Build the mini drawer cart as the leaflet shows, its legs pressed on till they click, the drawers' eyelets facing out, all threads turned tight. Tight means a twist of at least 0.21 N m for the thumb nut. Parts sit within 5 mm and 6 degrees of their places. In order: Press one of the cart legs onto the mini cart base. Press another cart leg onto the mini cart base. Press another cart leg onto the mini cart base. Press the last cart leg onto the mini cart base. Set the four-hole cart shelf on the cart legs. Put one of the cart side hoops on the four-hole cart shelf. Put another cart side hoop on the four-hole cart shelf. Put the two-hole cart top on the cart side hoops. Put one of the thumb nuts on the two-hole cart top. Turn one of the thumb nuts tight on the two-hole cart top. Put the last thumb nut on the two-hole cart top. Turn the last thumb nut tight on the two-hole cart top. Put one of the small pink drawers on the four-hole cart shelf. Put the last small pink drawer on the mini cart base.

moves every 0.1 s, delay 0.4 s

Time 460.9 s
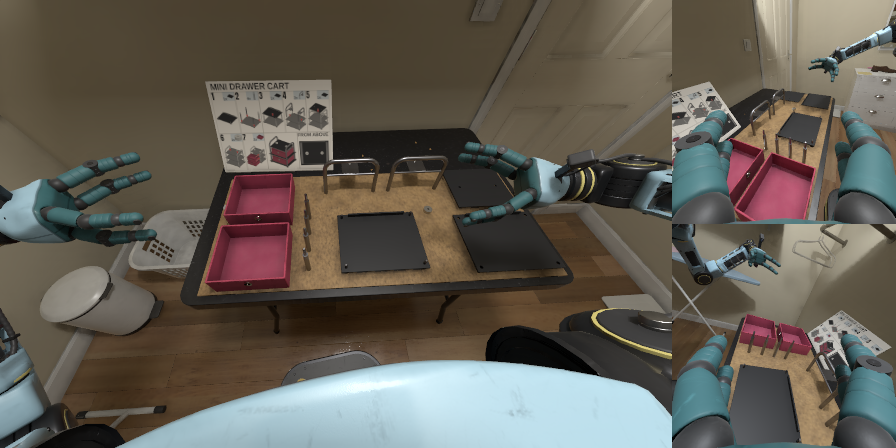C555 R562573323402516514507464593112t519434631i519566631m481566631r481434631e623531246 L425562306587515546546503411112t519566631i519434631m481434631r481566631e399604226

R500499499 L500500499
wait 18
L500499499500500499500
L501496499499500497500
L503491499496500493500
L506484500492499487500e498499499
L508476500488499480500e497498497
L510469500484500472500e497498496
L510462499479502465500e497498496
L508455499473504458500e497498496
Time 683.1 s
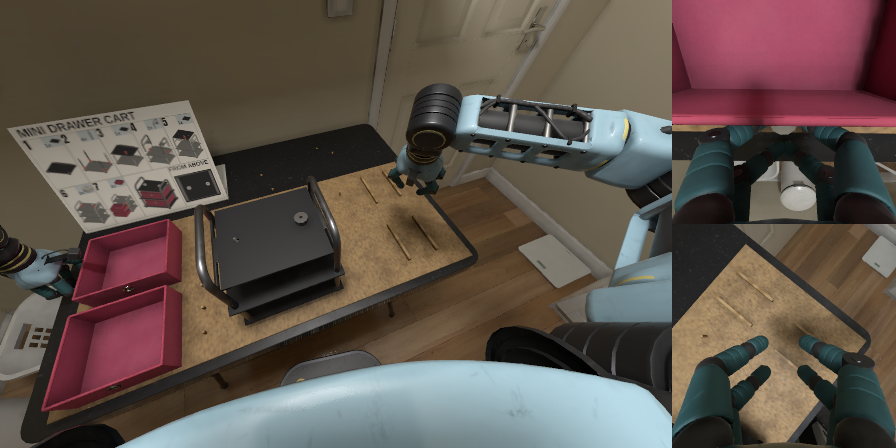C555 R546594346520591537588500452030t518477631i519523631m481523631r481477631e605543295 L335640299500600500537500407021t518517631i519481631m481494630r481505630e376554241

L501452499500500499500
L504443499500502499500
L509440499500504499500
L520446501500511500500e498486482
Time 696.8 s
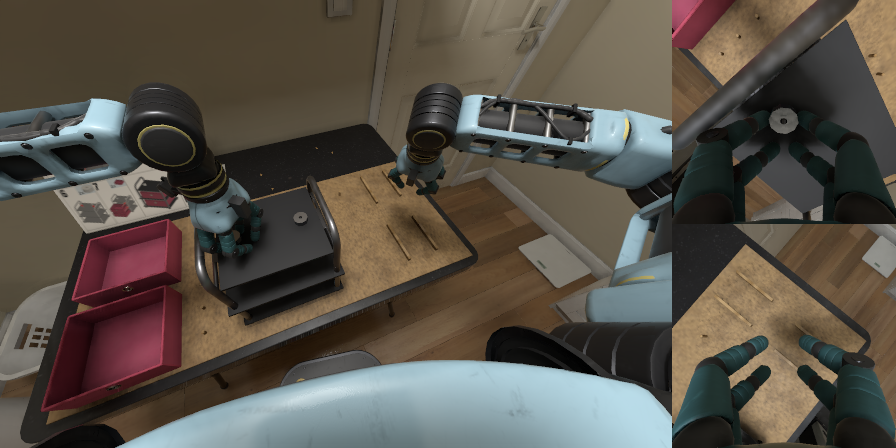C555 R546594346520591537588500452030t518477631i519523631m481523631r481477631e605543295 L457588302500600500521500598025t519520631i519479631m481487629r481514629e390532264

L492499508500426500500e501494498
L493499505500445500500m500496501r500504501e500496498
L496500502
hold
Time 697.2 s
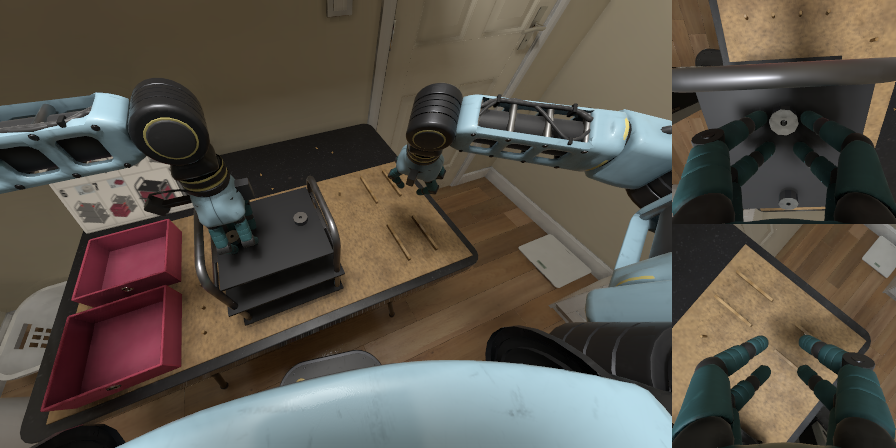C555 R546593346520591537588500452030t518477631i519523631m481523631r481477631e605543295 L456588305500600500450500587033t519525631i519475631m481481630r481520630e391529264

Lm500499500
hold
hold
Lt500495500i500505500m500505500r500495500
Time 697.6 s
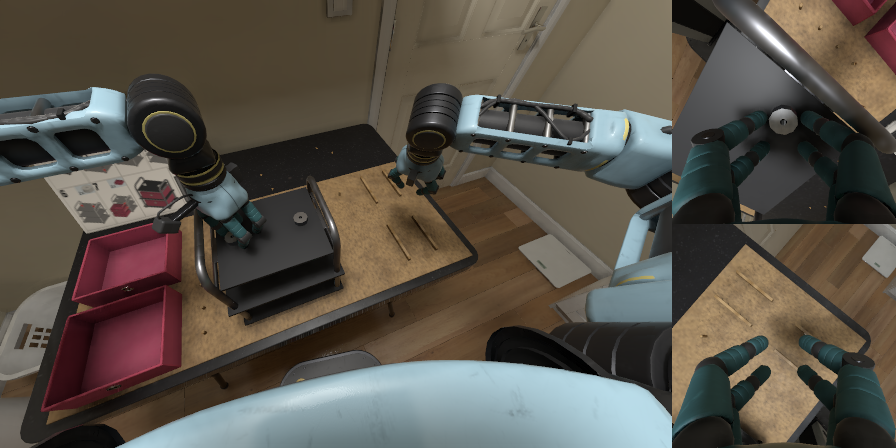C555 R546594346520591537588500452030t518477631i519523631m481523631r481477631e605543295 L454588307500600500411500546033t519524631i519475631m481476631r481524631e391528264

hold
Li500505500r500495500
Li500503499m500503499r500497499
Lt500494498i500509497m500508497r500492497
Lt500492497i500513496m500511496r500489496
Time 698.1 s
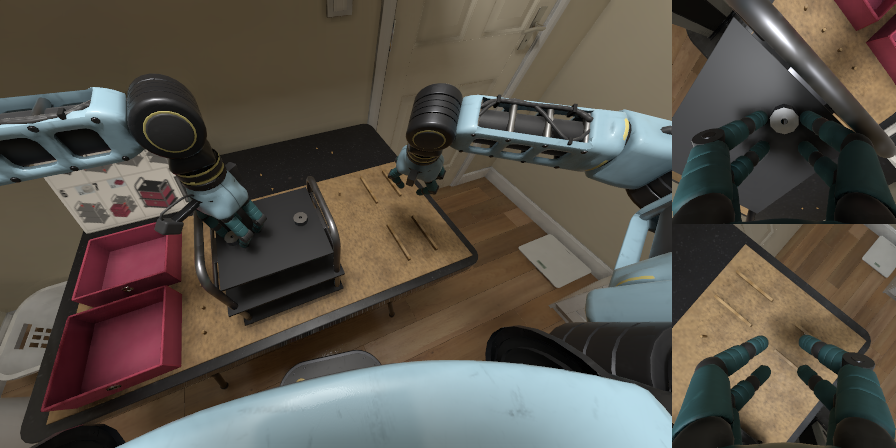C555 R546594346520591537588500452030t518477631i519523631m481523631r481477631e605543295 L454588307500600500411500545027t519521631i519478631m481479631r481521631e391528264

L500499499500503500500
L502499497500520500500t500491498i500513496m500508498r500492498
L505499495501540500500m500504499
L506499492501559500500t500494499i500509498m500499501r500501501e501505503
L506500490501569500500t500495498m500497501r500503501e500505502
